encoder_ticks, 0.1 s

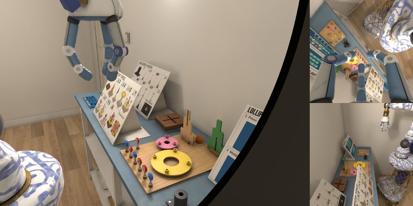R joints 8 -16 -34 103 -9 91 -131, 230 -228 1253, 0 0 -100, 0 100 0, 34, tips 0 -25 147, 21 12 147, -22 12 147. Torso joints 574. Base. Camera -20 -546 1345, 74 57 -37, 61 -79 0
2144,1861,1663,3222,1945,3079,554,34,0,-25,147,21,12,147,-22,12,147,574,0,0,2048

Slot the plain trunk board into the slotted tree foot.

2144,1863,1663,3221,1945,3078,554,34,0,-25,147,21,13,147,-22,13,147,574,31,50,2005
